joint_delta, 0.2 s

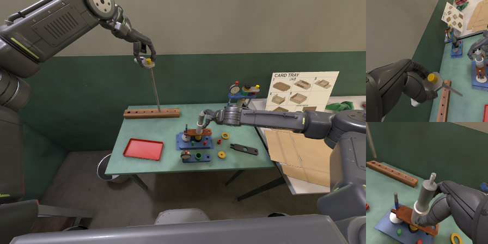R joints 81 53 -105 112 37 -39 94, 535 -126 192, 3 42 -90, 100 -1 2, 51, tips 13 7 105, 20 70 105, 5 70 105, -8 34 56, -18 33 50. L joints 107 32 -87 71 103 -69 -5, 624 112 470, -1 0 -100, -70 72 0, 35, tips 14 -14 104, 21 -61 105, 6 -62 105, -8 -36 47, -18 -35 43. Torso joints 783. Base. Head -3 50. Camera 132 -4 688, 64 -3 -77, -5 -100 0

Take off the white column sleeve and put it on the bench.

R484488503490486500510492t500504500i500495500m500495500l501500500 L501500500500501499501485t504462485i498520494m498519493r500501500l500500500 B500500500 E500500
